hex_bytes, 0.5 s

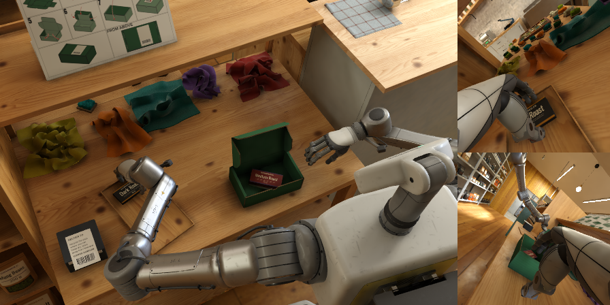R 379 1336 948, -47 87 -17, -82 -50 -29, 79, tips 11 3 134, 25 98 135, 7 99 136, -12 99 131. L -246 1401 882, 0 100 0, 69 -1 -72, 62, tips 12 -12 134, 25 -90 136, 6 -90 135, -12 -90 131. Base. Camera 1433, 4 81 59, 100 -5 0

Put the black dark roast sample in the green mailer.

8008008008008008003BC8008008008008008008008008008008008007FE7FE88380080080070B8027D180080082A8008008227FE7FF824800800800800
